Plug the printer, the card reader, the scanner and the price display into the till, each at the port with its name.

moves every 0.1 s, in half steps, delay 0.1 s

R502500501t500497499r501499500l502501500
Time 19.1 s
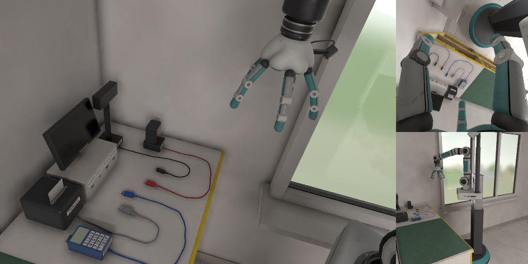C537 R551582387500600500437500423158t500410647i585472647m553573647r447573647l415472647e598500299

Rt500483490r505492502l509503502
Rt500477485r517476506l528509506
R503498499t500481487r517476505l528509505
Rr518476503l527509503
Rr518476499l519506499
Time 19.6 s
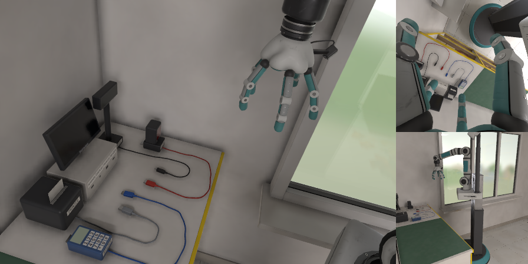C537 R551582387500600500437500423158t500388633i585472647m553573647r463551652l440481652e598500299

Rr517477497l514504498
Rr517477494l510503497
Rr516478491l508503496
Rr515479488l506502496
Rr514480486
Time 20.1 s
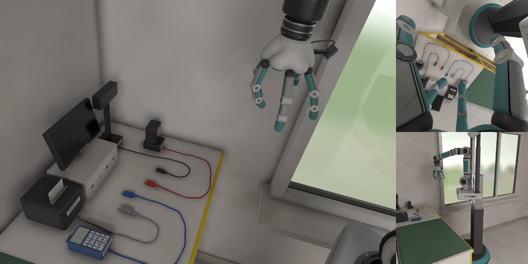C537 R551582387500600500437500423134t500386631i585472647m553573647r488516645l461487648e598500299

Rr513482484
Rr512484482
Rr511485480
Rr509487479
Rr507490479
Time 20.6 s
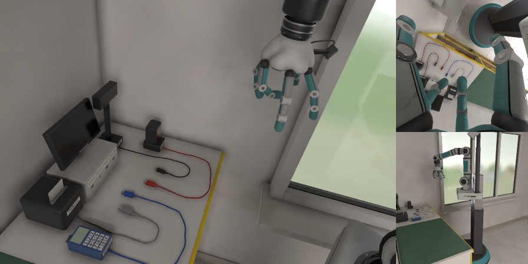C537 R551582387500600500437500423129t500386631i585472647m553573647r507490619l463488646e598500299

Rr504494483
Rr502498487
Rr500500489
hold
hold
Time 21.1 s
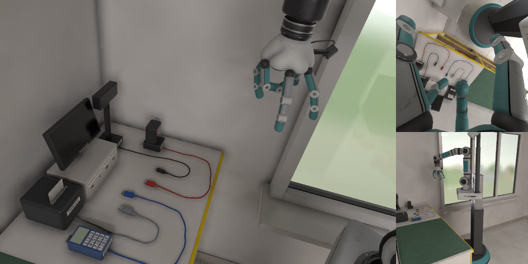C537 R551582387500600500437500423134t500386631i585472647m553573647r512483595l463488646e598500299

B499501500
B496508500
R503498499 B490518500
B484528500
B480533500
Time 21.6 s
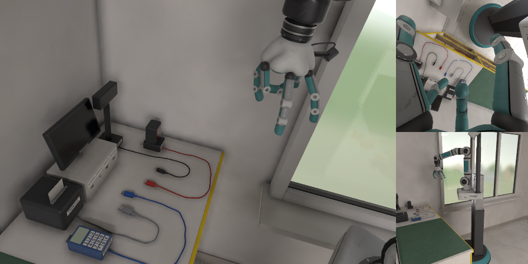C537 R550582383500600500437500423134t500386631i585472647m553573647r512483593l463488646e597500295

B481532500
B486524500
B493512500
hold
hold
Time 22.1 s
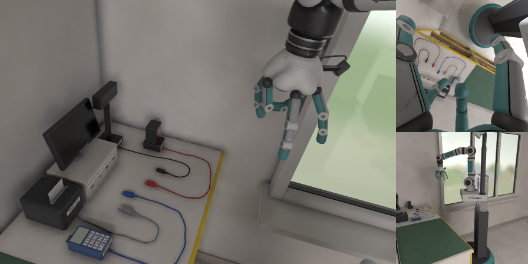C537 R548581366500600501437501423134t500386631i585472647m553573647r512483593l463488646e595500279

hold
hold
hold
hold
hold
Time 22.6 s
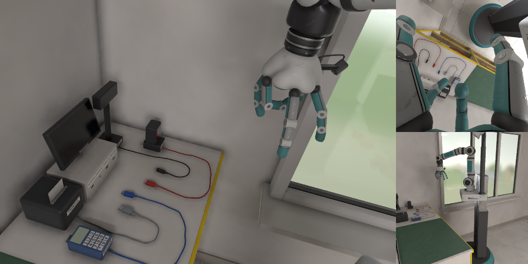C537 R548582368500600500437500423134t500386631i585472647m553573647r512483593l463488646e595500280

hold
Ri495502500m497496500l513504501
Ri480507505m488483505l511504502
Ri472509506m483476506l512504501
Ri472509504m483476504l512504499
Ri472509501m482476501
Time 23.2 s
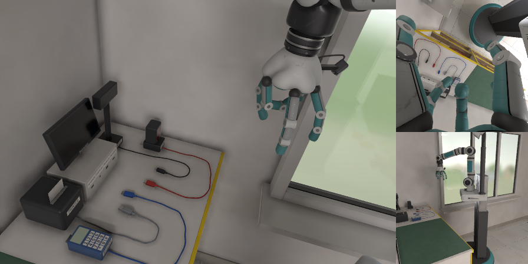C537 R548582368500600500437500423123t500386631i569478651m543559651r512483593l473491648e595500280

Ri472509498m483476498
Ri475508497m483477495l503501499
Ri478507496m484478492
Ri482506496m484479490
Rm485480487
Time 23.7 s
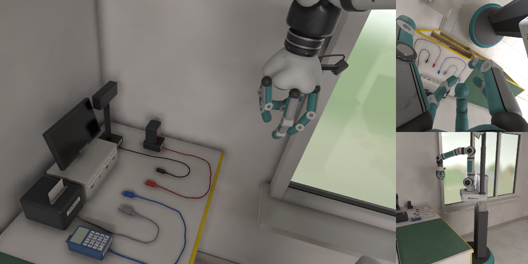C537 R548582368500600500437500423093t500386631i529491650m517523648r512483593l482494647e595500280

Rm486481485
Rm488482483
R500500500m494491491
R493506500498508503500m494492490
R484514499493518507500m494493489
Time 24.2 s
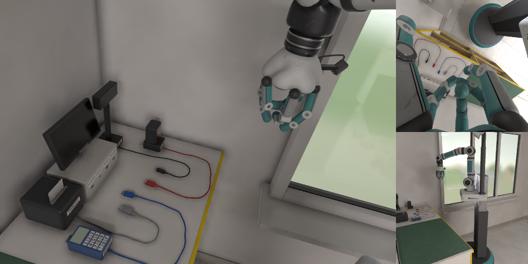C537 R548582368500600500436500423078t500386631i518494647m497495627r512483593l482494647e595500280

R475524499489526510500m495493489
R467530501487534513500m495493489
R460534501483544516500m496494489
R455536500480550518500
R454536502478550517500
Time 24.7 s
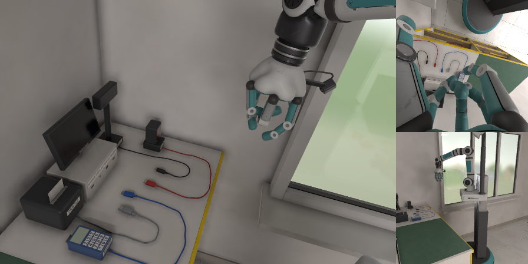C537 R538589367487599490416484448085t500386631i518494647m491488616r512482590l482494647e591500288

R454536502477550514500
R457534504475552513500r500501504
R459532505475552513500
R461530506475552510500
R463530507473550509500
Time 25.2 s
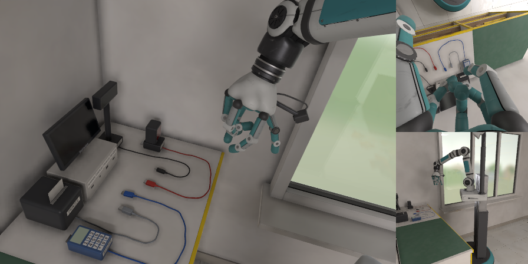C537 R525599368468592479406466498085t500386631i518494647m491487615r513482589l482494647e586501298

R465528511473550509500
R467528512471550508500
R468528513471550505500
R470526514471550505500
R472526515471550505500
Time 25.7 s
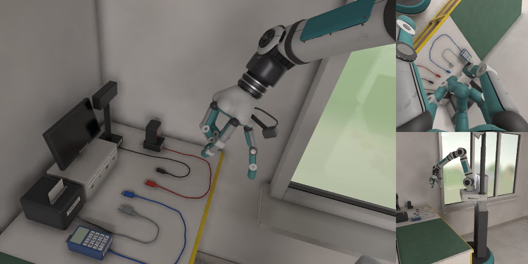C537 R516606371453584475417467545085t500386631i518494647m491487615r513482589l482494647e583504306

R475526518471550505500
R477528519469548504500
R478528520467548503500
R480528521467548503500
R484528523467548503500
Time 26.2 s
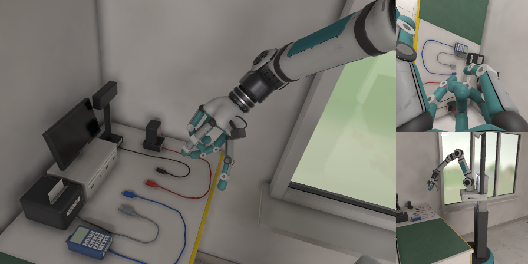C537 R507614377437575477452486587085t500386631i518494647m491487615r513482589l482494647e579508316

R486528522467546503500
R488528523466546505500
R490530524465546504500
R493532524464546501500
R494532525466546502500
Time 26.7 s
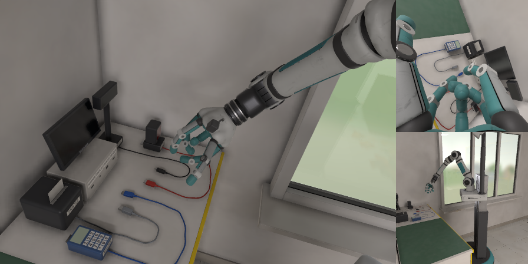C537 R503622384427566484494517598085t500386631i518494647m491487615r513482589l482494647e576512325

R496534526466546502500
R499536525464546501500
R500538526463544503500
R503538525463544503500
R508538526464546501500
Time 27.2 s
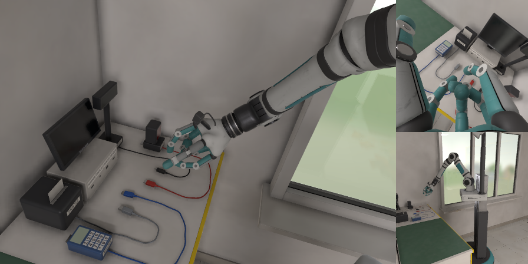C537 R501631390422562493529546584085t500386631i518494647m491487615r513482589l482494647e575516331

R509540524466546502500
R510542522465544504500
R511544523463544503500
R514544523463544503500
R518544520465544504500
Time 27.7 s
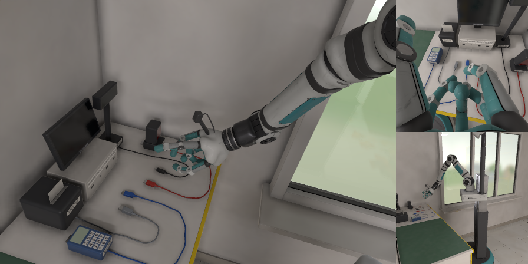C537 R504644399420560507557572540085t500386631i518494647m491487615r513482589l482494647e573524340

R519544519465544504500
R518542516467540503500
R516536512473534502500
R514526508480526502500
R511520505485518502500
